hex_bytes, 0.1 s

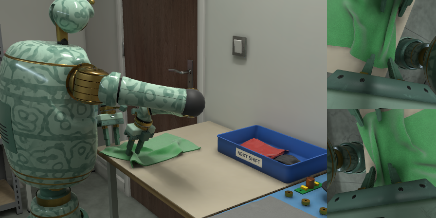R -132 654 1643, -33 93 16, 74 15 66, 36. L -223 654 1742, 13 93 -34, -74 -14 -66, 36. Base. Camera 1491, -1 28 96, 100 2 0

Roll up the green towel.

8307F7772800800800ACC83780876E800800800AB2800800800
